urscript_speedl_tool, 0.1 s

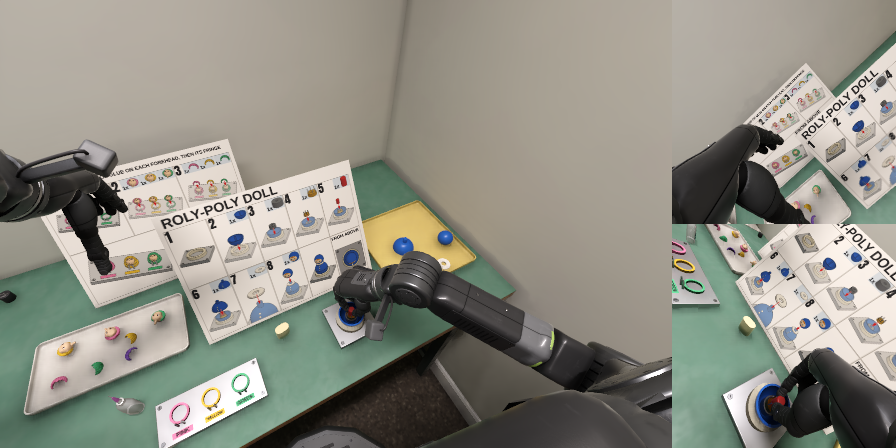R 32 614 310, -1 100 1, -84 -1 54, 1, tips 15 34 123, 16 55 125, 7 45 63, -10 43 56, -22 42 51. L -327 331 285, 0 100 0, 32 0 -95, 96, tips 15 12 123, 21 -106 124, 4 -106 125, -13 -107 122, -28 -104 102. Base. Camera 674, 0 74 68, 100 0 0

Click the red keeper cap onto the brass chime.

speedl(in_tool([-0.002, 0.002, -0.029, 0.00, 0.00, 0.00]), a=5) # right
rq_move(255) # right
set_thumb([0.000, 0.000, 0.000]) # right
set_index([0.000, 0.000, 0.000]) # right
set_middle([0.000, 0.000, 0.000]) # right
set_ring([0.000, 0.000, 0.000]) # right
set_little([0.000, 0.000, 0.000]) # right
speedl(in_tool([-0.001, -0.003, 0.002, 0.00, 0.00, 0.00]), a=5) # left
rq_move(0) # left
set_thumb([0.000, 0.000, 0.000]) # left
set_index([0.000, 0.000, 0.000]) # left
set_middle([0.000, 0.000, 0.000]) # left
set_ring([0.000, 0.000, 0.000]) # left
set_little([0.000, 0.000, 0.000]) # left
set_base([0.000, 0.000, 0.00])
